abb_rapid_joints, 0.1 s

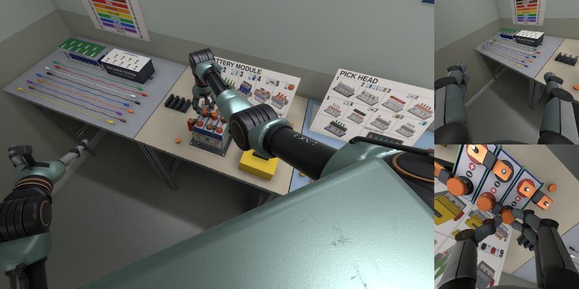R joints 50 -4 41 -2 -91 -79, 653 -197 162, 0 0 -100, 14 99 0, 14, tips 0 -16 145, 12 17 147, -12 15 146. L joints -13 17 136 0 -55 92, 530 283 348, 93 4 -37, -5 -97 -25, 126, tips 0 75 145, 12 -74 147, -12 -74 147. Torso joints 935. Base. Camera 116 -26 800, 47 -20 -86, -39 -92 0
T_ROB_R: MoveAbsJ [50.0,-3.9,41.0,-2.4,-91.0,-79.0], vmax, fine, tool0;
T_ROB_R: g_MoveTo 14.4;
T_ROB_R: Set_thumb [0.0,-15.7,145.1];
T_ROB_R: Set_index [11.5,16.6,146.8];
T_ROB_R: Set_middle [-11.5,14.9,146.3];
T_ROB_L: MoveAbsJ [-13.0,17.3,135.8,0.1,-54.6,92.2], vmax, fine, tool0;
T_ROB_L: g_MoveTo 126.1;
T_ROB_L: Set_thumb [0.0,75.1,145.4];
T_ROB_L: Set_index [11.5,-74.1,146.5];
T_ROB_L: Set_middle [-11.5,-74.1,146.5];
Set_torso [934.6];
Set_base [0.0,0.0,0.0];

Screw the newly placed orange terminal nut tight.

T_ROB_R: MoveAbsJ [49.7,-4.1,41.7,-2.5,-91.3,-49.1], vmax, fine, tool0;
T_ROB_R: g_MoveTo 0.4;
T_ROB_R: Set_thumb [0.0,-6.9,141.3];
T_ROB_R: Set_index [11.5,8.1,143.7];
T_ROB_R: Set_middle [-11.5,8.2,144.0];
T_ROB_L: MoveAbsJ [-13.0,17.4,135.7,0.2,-54.6,92.4], vmax, fine, tool0;
Set_base [-0.1,0.0,0.0];
